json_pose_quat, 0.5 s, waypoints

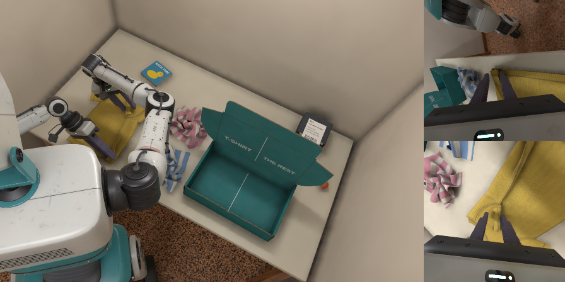R 543 -227 37, -6 -34 -94, 17 92 -34, 36. L 343 -134 29, -41 -49 -77, 49 59 -64, 30. Base. Camera -235 -266 1179, 44 -20 -88, -23 -97 11
{"right": {"position": [0.543, -0.227, 0.037], "rotation": [0.014, -0.089, -0.981, 0.173], "gripper": 0.036}, "left": {"position": [0.343, -0.134, 0.029], "rotation": [0.118, -0.322, -0.883, 0.321], "gripper": 0.030}, "base": [0.000, 0.000, 0.000]}

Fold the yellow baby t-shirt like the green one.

{"right": {"position": [0.545, -0.228, 0.053], "rotation": [0.015, -0.088, -0.981, 0.173]}, "left": {"position": [0.347, -0.130, 0.041], "rotation": [0.118, -0.322, -0.883, 0.320]}}
